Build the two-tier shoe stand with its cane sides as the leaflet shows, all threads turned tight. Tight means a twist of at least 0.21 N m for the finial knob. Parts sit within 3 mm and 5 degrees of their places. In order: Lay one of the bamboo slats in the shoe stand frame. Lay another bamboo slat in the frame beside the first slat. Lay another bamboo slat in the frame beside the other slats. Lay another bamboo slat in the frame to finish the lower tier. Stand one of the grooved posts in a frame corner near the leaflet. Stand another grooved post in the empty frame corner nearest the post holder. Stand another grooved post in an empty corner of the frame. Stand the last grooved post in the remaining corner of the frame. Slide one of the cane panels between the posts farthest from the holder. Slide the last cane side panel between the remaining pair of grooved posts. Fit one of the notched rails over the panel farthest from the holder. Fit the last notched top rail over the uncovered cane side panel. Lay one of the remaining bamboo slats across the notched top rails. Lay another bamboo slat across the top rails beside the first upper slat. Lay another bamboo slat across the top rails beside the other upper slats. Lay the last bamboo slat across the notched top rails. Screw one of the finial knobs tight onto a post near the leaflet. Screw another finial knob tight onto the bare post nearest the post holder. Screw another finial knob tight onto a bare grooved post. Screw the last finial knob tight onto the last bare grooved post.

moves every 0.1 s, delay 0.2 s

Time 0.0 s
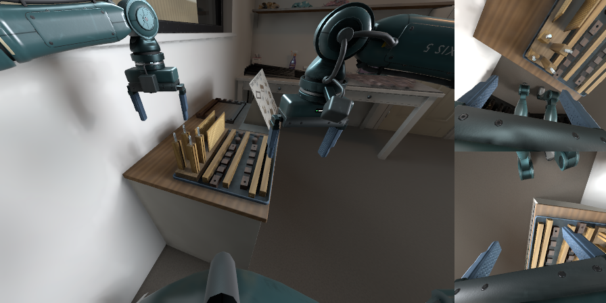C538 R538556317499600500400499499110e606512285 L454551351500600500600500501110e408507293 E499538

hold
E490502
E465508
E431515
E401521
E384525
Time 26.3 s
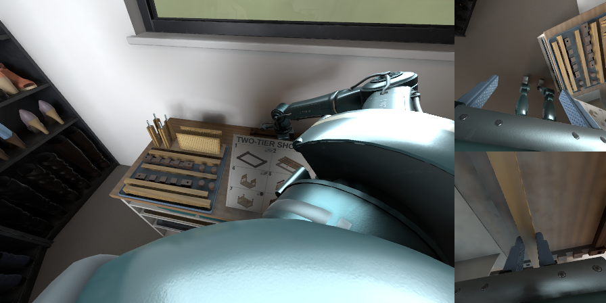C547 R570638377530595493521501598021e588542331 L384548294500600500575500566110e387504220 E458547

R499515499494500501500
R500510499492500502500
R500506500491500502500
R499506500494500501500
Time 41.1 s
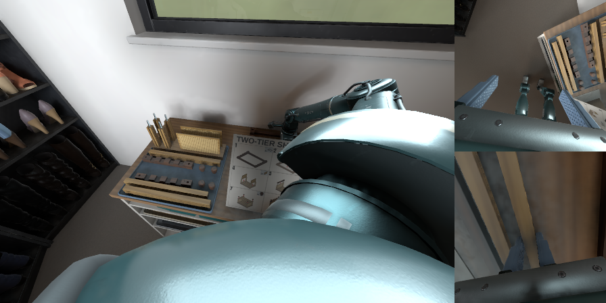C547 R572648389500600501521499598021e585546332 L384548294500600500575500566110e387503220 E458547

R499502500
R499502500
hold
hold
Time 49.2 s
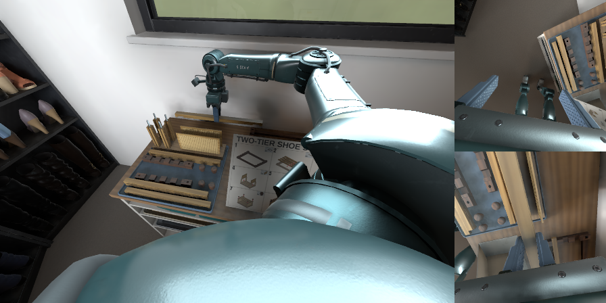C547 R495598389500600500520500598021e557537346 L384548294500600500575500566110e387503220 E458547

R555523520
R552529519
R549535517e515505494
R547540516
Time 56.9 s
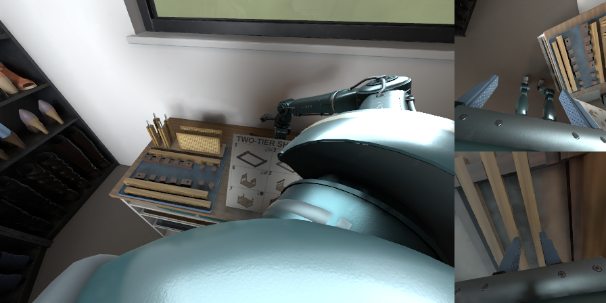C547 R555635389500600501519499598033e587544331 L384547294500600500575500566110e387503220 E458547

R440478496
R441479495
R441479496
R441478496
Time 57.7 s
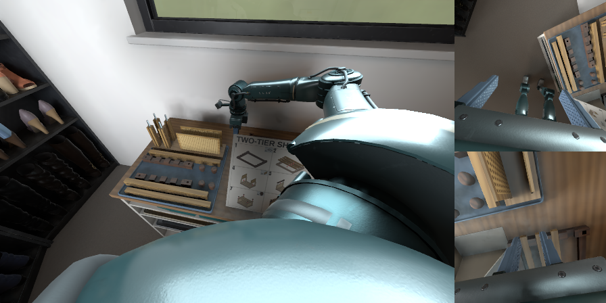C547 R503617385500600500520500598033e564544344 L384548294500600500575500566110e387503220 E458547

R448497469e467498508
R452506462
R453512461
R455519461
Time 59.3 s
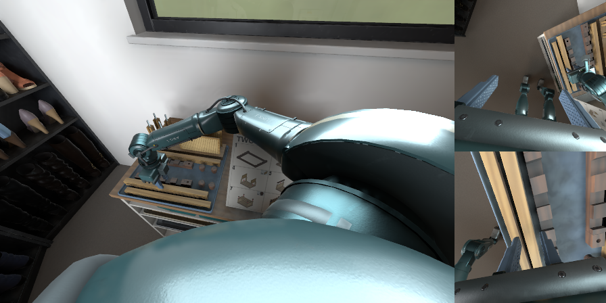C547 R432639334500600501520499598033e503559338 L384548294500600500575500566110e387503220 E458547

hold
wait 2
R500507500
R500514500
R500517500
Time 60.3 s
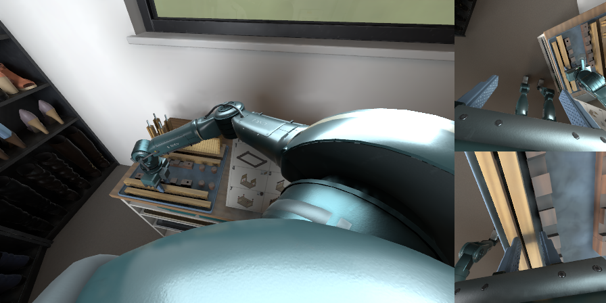C547 R432645334500600500520500598033e502563336 L384548294500600500575500566110e387503220 E458547

R500501500500500500466
hold
hold
hold
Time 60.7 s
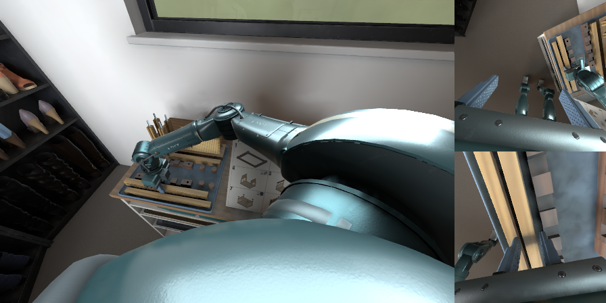C547 R432646334500600500520500598026e502563336 L384548294500600500575500566110e387503220 E458547

hold
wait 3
R501488501
R501476506
R502466520
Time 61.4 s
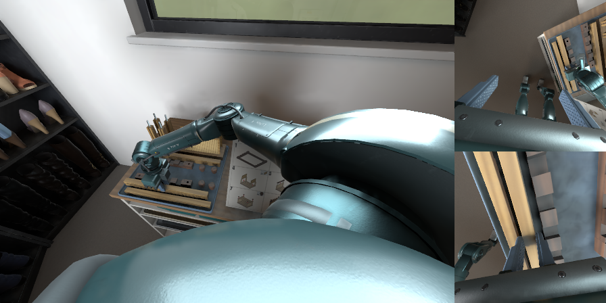C547 R432645334500600500520500598021e502562337 L384548294500600500575500566110e387504220 E458547

R504462535
R505464547
R507469553
R514470553
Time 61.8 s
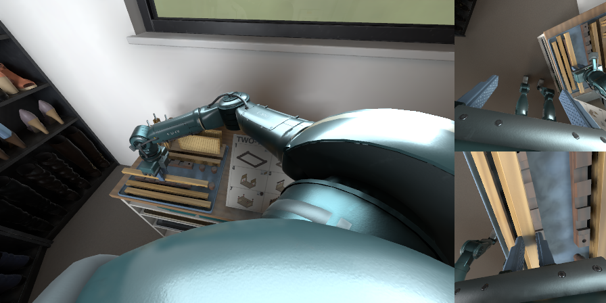C547 R434630344500600500520500598021e506554341 L384548294500600500575500566110e387503220 E458547

R522469549
R535469539
R546471529
R551472523
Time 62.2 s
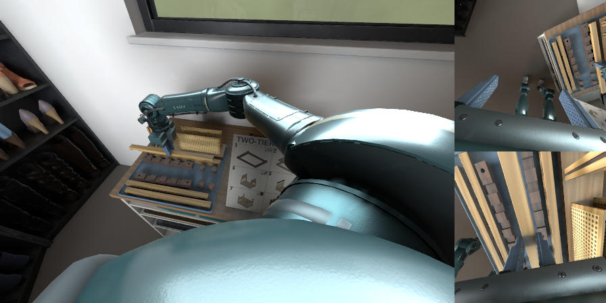C547 R441617366500600500520500598021e515547345 L384548294500600500575500566110e387503220 E458547

R554473521
R555481520
R556490521
R558499522
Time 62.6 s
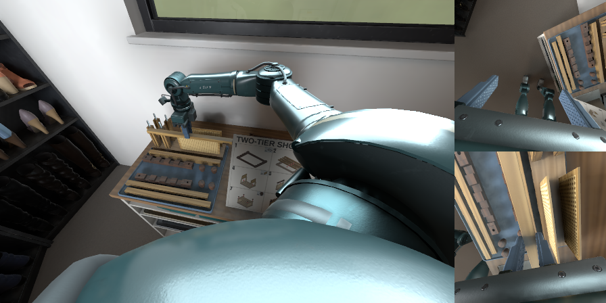C547 R464605376499600501520500598021e537542349 L384548294500600500575500566110e387504220 E458547

R559504522
R559507522500501499500
R558508522
R558509523
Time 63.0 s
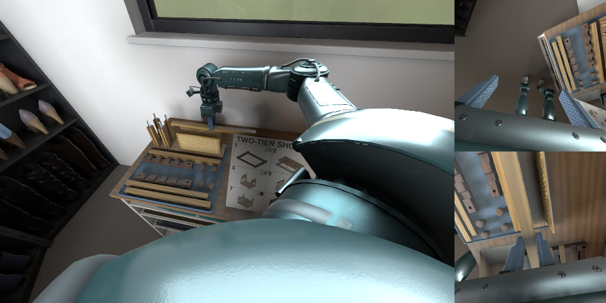C547 R490605385500600500520500598021e556542347 L384548294500600500575500566110e387504220 E458547

R558510523
R556516522
R553524520e518503492
R551531519500500500500e512504494
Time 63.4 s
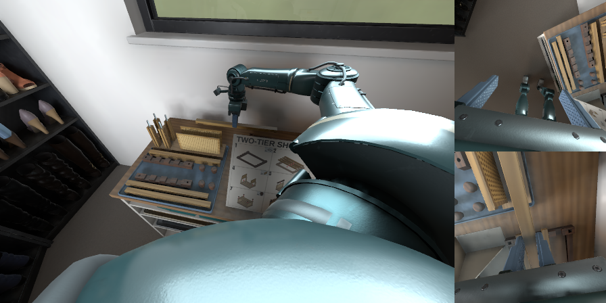C547 R515609395500600500520500598021e569543342 L384548294500600500575500566110e387503220 E458547

R548535519e506506496
R545536517
R541532516
R530524512
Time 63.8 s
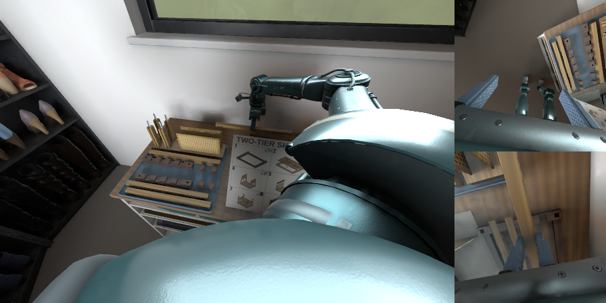C547 R539626404500600500520500598021e571546341 L384548294500600500575500566110e387504220 E458547

R519515508
R509507503
hold
hold
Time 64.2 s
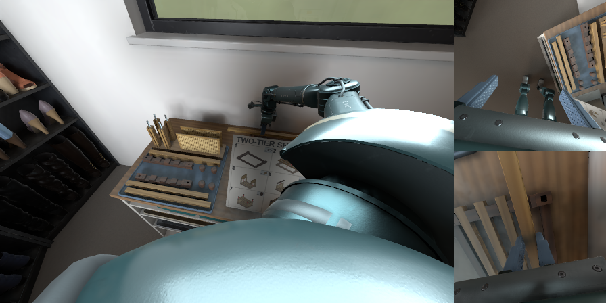C547 R549633407500600500520500598021e570550341 L384548294500600500575500566110e387504220 E458547

hold
R509502498
R521505496501501500500
R535508494
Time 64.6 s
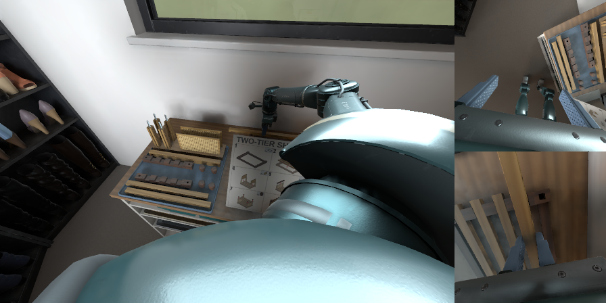C547 R550634407500600500520499598021e571550341 L384548294500600500575500566110e387504220 E458547

R544510492502500500500
R545512491
R539512492503500499500
R524513495504500499500
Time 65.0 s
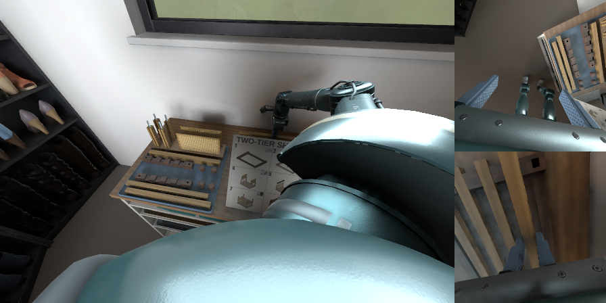C547 R567638404500600503521497598021e579549336 L384548294500600500575500566110e387504220 E458547

R510513497505500499500
R503510499508500498500
R501506499510500498500
R499505499
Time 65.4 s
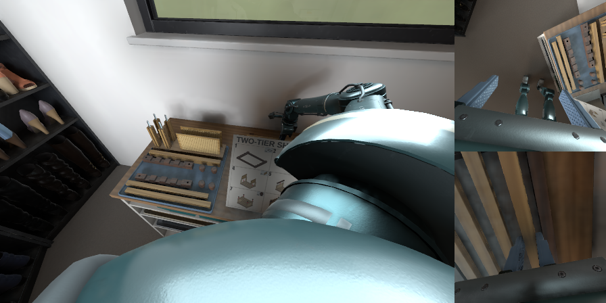C547 R574643402503599512520488597021e583549333 L384548294500600500575500566110e387504219 E458547

R499505500502500500500
R499504501
R500502500
R499500498
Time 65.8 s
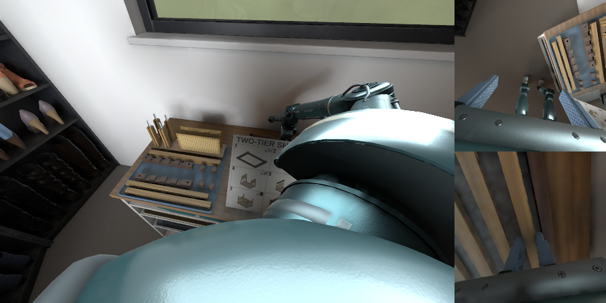C547 R574645402504598517520482596021e584548332 L384548294500600500575500566110e387504220 E458547

hold
R499499498
R499500498
R499501498499500500500
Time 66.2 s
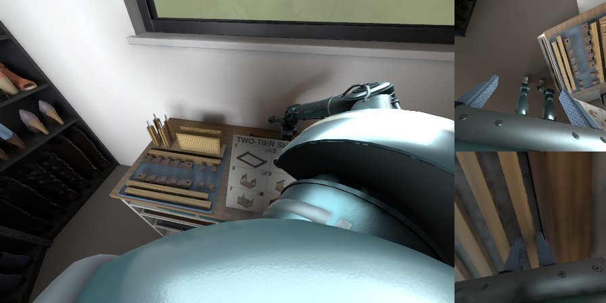C547 R574645402504598517520482596021e585548332 L384548294500600500575500566110e387504220 E458547

R500502498497500501500
R500503499493500501500
R501504500490500501500
R501504501490500501500
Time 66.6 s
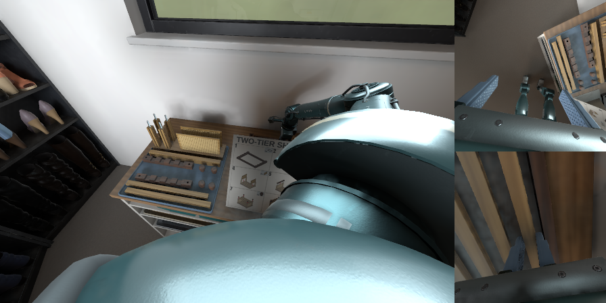C547 R574646402502599513520487597021e583549333 L384548294500600500575500566110e387504220 E458547

R500503502491500502500
R500501501
R501500501
R503500501
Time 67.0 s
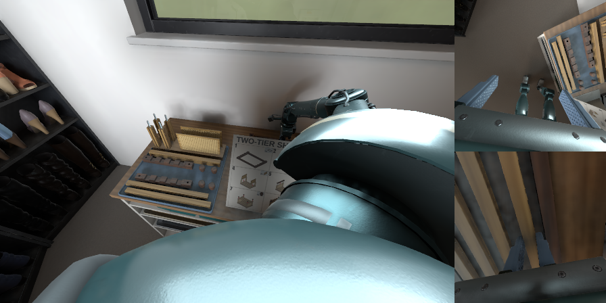C547 R574647402500600500520500598021e576554337 L384548294500600500575500566110e387504220 E458547

hold
R501501501
R500502501
R499503501
hold
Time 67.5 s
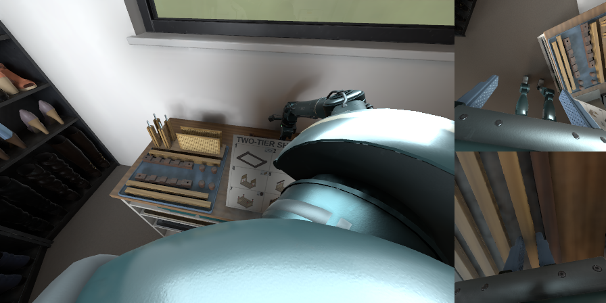C547 R575647402500600500520500598021e576555337 L384548294500600500575500566110e387504220 E458547

hold
R500500501
hold
hold
R500501501500500500513
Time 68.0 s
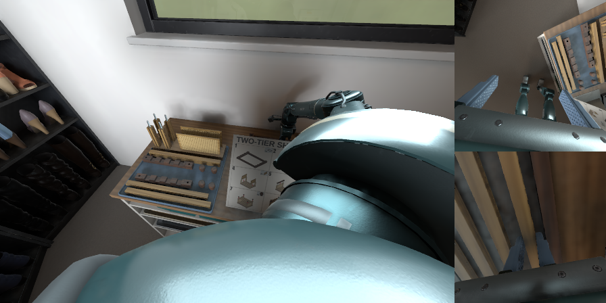C547 R575648402500600501520499598021e575555337 L384548294500600500575500566110e387504220 E458547

hold
hold
hold
R500498499
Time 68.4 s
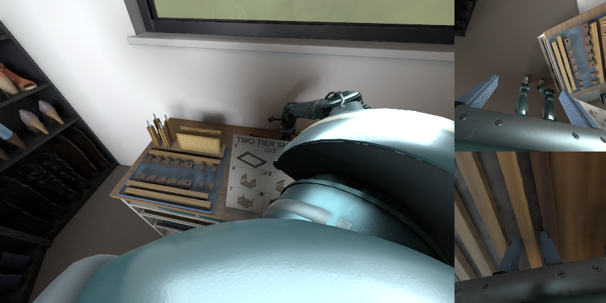C547 R574649402500600500520500598034e575556337 L384548294500600500575500566110e387504220 E458547

R497489499500499500500
R492479499500496500506
R476472497500490500500
R460470494500483500500
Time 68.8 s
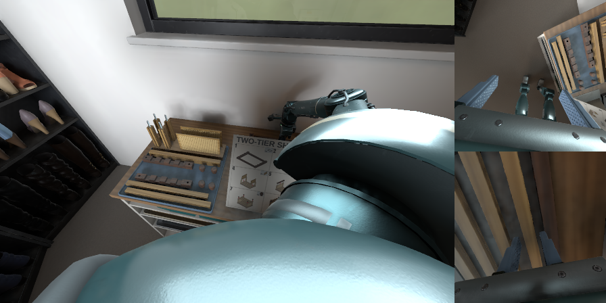C547 R573644402500600501518499598037e578552336 L384548294500600500575500566110e387504220 E458547

R449472493500479500500
R446476492500477500500
R443477492499476500500
R443477492499476500500
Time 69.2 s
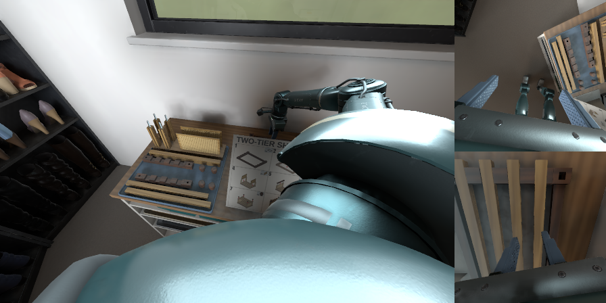C547 R553632399500600501488499599040e580547336 L384548294500600500575500566110e387504220 E458547

R443477492500476500500e483495511
R443477492500476500500
R443477492500476500500
R444478492500476500500
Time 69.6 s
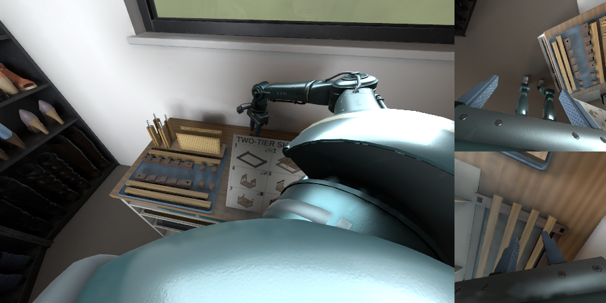C547 R527621396500600501454499589040e573545340 L384548294500600499575500566110e387503220 E458547

R443477492500476500500
R443477492500476500500
R443477492500476500500
R444477493500476500500
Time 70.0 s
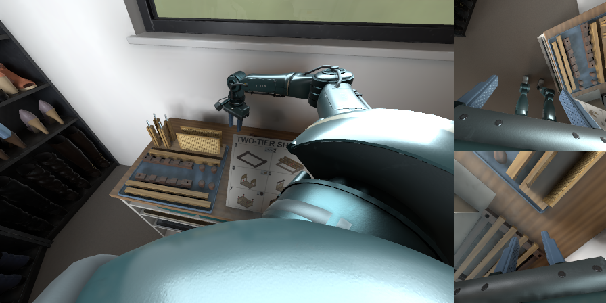C547 R503611393500600501425500566040e560544346 L384548294500600500575500566110e387503220 E458547

R447478493500477500500
R451480493500480500500e460490505
R464486495500485500500
R477491497500490500500
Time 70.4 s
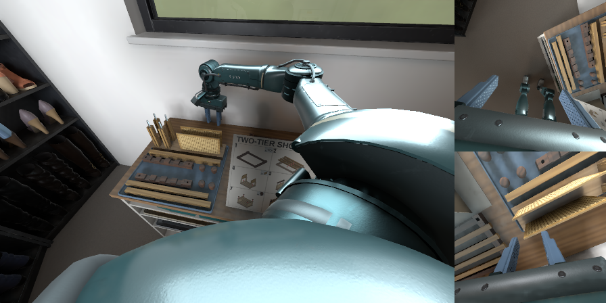C547 R477601389500600500406500534040e542541349 L384548294500600499575500566110e387503220 E458547

R490496499
R497498500
hold
hold
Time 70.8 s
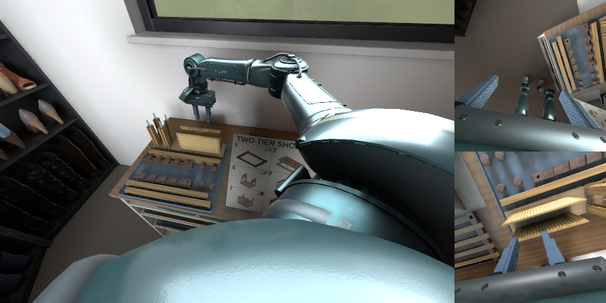C547 R473599389500600500404500529040e536539349 L384547294500600500575500566110e387503220 E458547

hold
hold
R501501500
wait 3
B503502501
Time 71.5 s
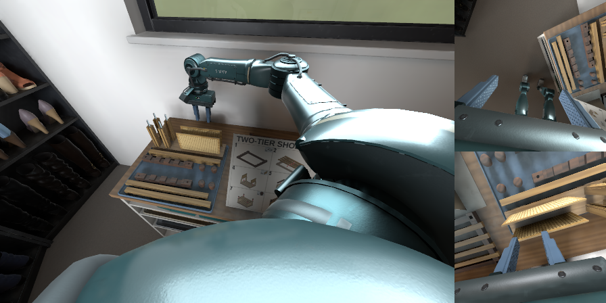C547 R473599389500600500404500529040e537539349 L384547294500600500575500566110e387503220 E458547

B512509503
B524518506
B533525509
B538528510
B537527510
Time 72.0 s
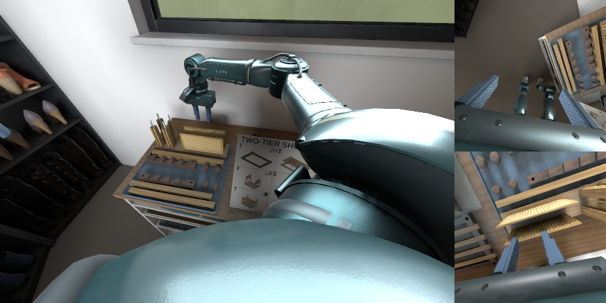C547 R473599389500600500404500529040e533539350 L384547294500600500575501566110e384503220 E458547

B530522508
B519514506
B509506503
B509506502
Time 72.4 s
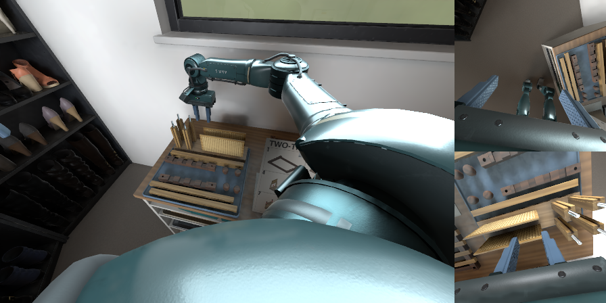C547 R474599389501600500404500529040e536539349 L384548294500600499575500566110e387503220 E458547

B519513505
B532522509
B540527511
B540527511
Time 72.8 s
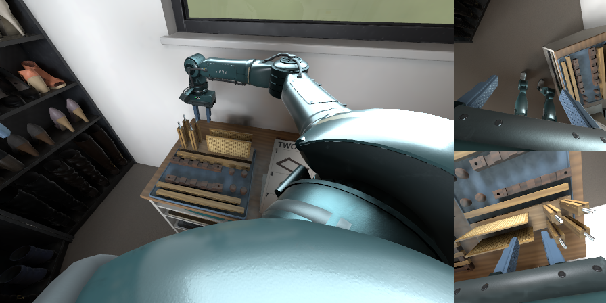C547 R473599389500600500404500529040e536539349 L384547294499600500575501566110e386503220 E458547

B534523509
B523515506
hold
hold
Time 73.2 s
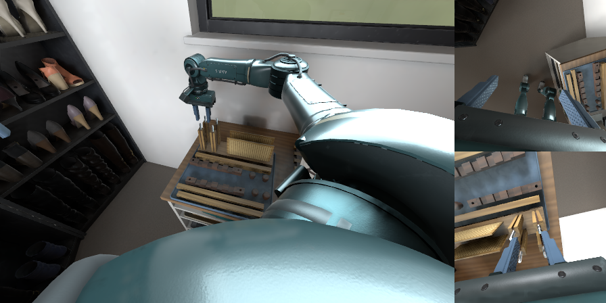C547 R474599389501600500404500529040e537539349 L384548294500600500575500566110e388503220 E458547

hold
hold
hold
hold
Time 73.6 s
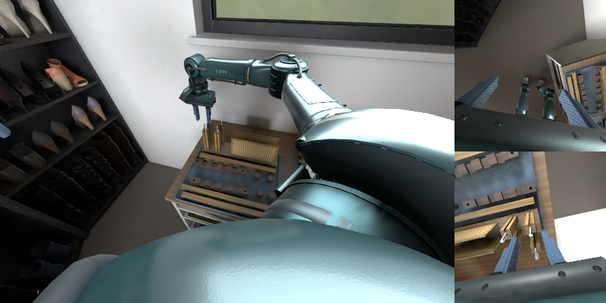C547 R473599389500600500404500529040e536539349 L384547294500600500575500566110e387503220 E458547

hold
hold
hold
R501506501
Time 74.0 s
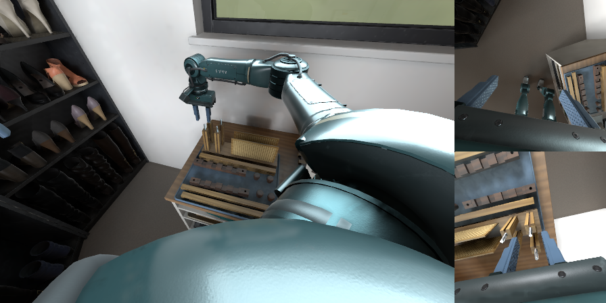C547 R473599389500600500404500529040e537539349 L384547294500600500575500566110e387503220 E458547

R502511502
R502509502
R500504501
hold
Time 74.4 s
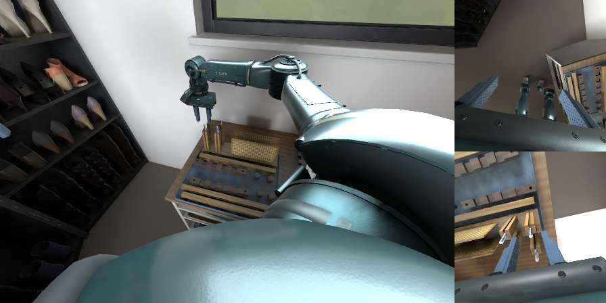C547 R474602389500600500404500529040e537541349 L384547294500600500575500566110e387503220 E458547

hold
R500509500
R500518500
R500525500
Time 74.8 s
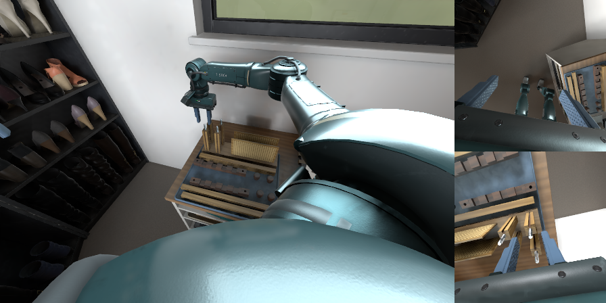C547 R474603390500600500404500529040e536541349 L384547294500600500575500566110e387503220 E458547

R500528500
R500530500
R500530500
R500525500
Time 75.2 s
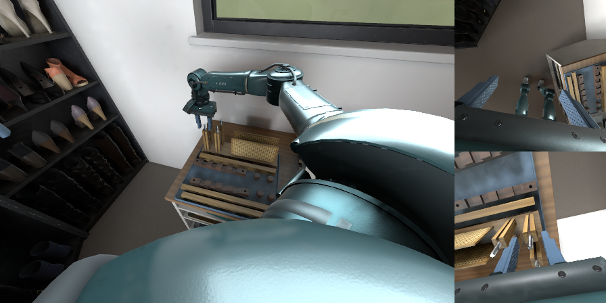C547 R474614390500600500404500529040e535547349 L384547294500600500575500566110e387503220 E458547

R500517500
R500508501
R500503500
hold
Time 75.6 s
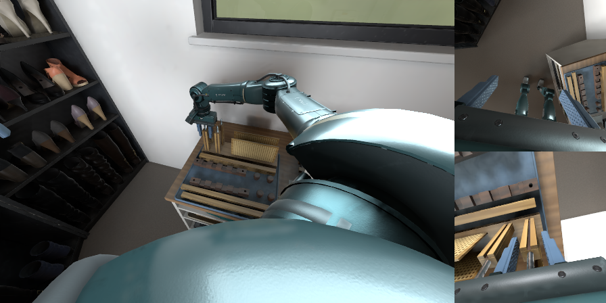C547 R474623390500600500404500529040e533550348 L384547294500600500575500566110e387503220 E458547

R500500500499500500460
hold
hold
hold
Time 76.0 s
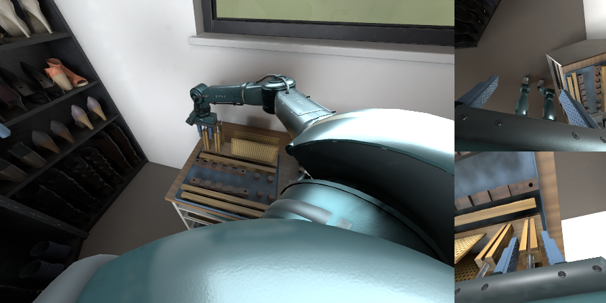C547 R474624390500600500404500529034e533550348 L384547294500600500575500566110e387503220 E458547

hold
hold
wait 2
R500488500
R500474500
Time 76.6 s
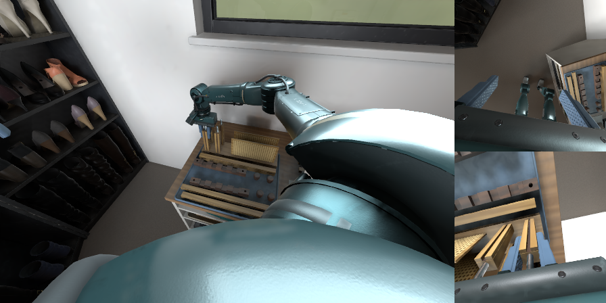C547 R474624390500600500404500529024e533550348 L384547294500600500575500566110e387503220 E458547

R501458497500502500500
R502451489500506500500
R506464469500518500500
R510483449500531500500
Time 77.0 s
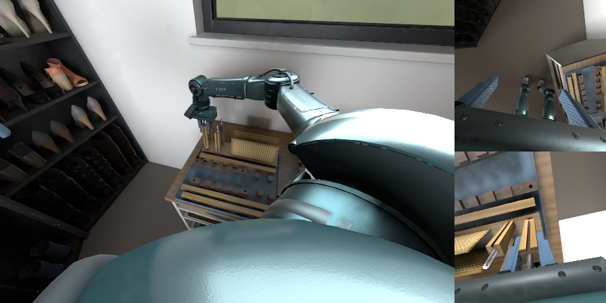C547 R474608388500600500405500533024e538543349 L384547294500600500575500566110e387503220 E458547

R512495439499537500500
R513499437499538500500e529497496
R519501440499541500500e527496495
R528501447499543500500
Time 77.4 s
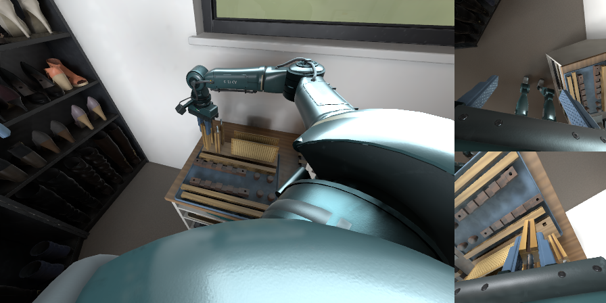C547 R478603367500600501428499569024e551541348 L384547294500600500575500566110e387503220 E458547

R544501468498543500500
R557501489498541500500
R563501500499539500500
R563501503500538499500
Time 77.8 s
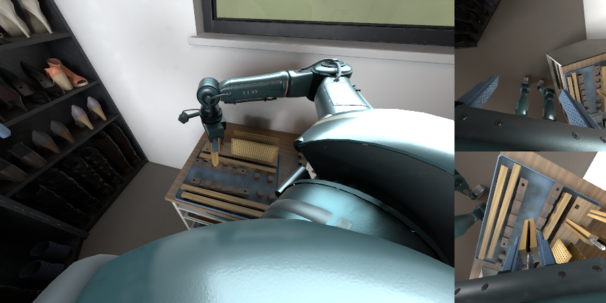C547 R493603350499600500482500598024e571540342 L384548294500600500575500566110e387503220 E458547

R563500504500538499500
R563500504499538500500
R563500504500538500500
R563500504500537499500e537497454
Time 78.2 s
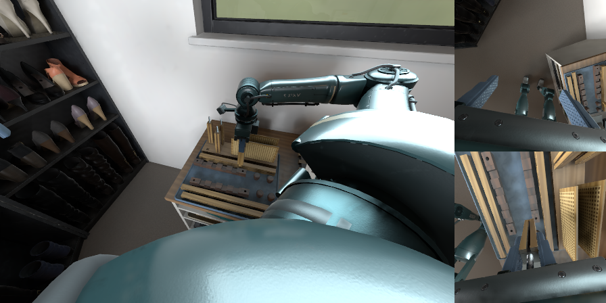C547 R520603351500600500538500592024e594539325 L384548294500600500575500566110e387503220 E458547

R562500504500537499500e531498454
R562501505500537500500e526499454
R563502505500537500500e521498455
R563504504500537499500e516498460
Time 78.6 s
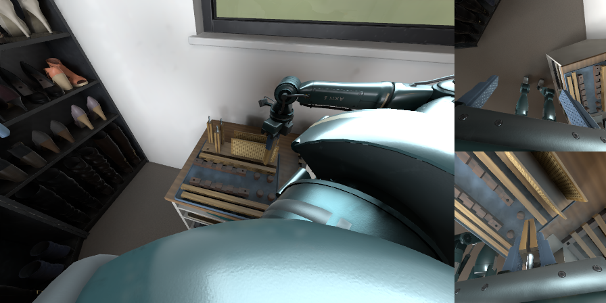C547 R548603352500600501582500557024e608538304 L384547294500600500575500566110e387503220 E458547

R562505504500537499500e511498466
R561507504500536499500e508498471
R555515503500532499500e505501480
R544521501500526500500
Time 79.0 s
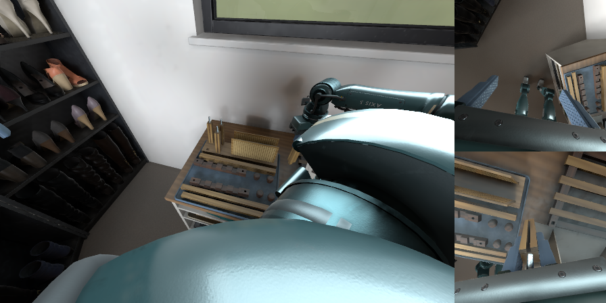C547 R575605354500600501600500504024e613537289 L384548294500600500575500566110e387504220 E458547

R523517493500516500500
R505510484500507499500
R497503481
R495501483
